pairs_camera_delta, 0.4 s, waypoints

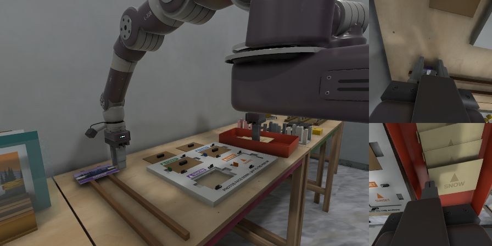R 318 71 866, 3 98 19, 66 -16 73, 1. L -234 145 698, 4 98 19, 68 12 -72, 34. Base. Camera 300, -3 -98 -20

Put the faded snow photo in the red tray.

R: position x=+1 y=+16 z=+5 rotation rx=+0.4 ry=+0.0 rz=-0.1 grip=-1 | L: position x=-4 y=+2 z=-4 rotation rx=+0.4 ry=-0.1 rz=+0.2 | base forward=+0 left=+0 turn_left=+0.0
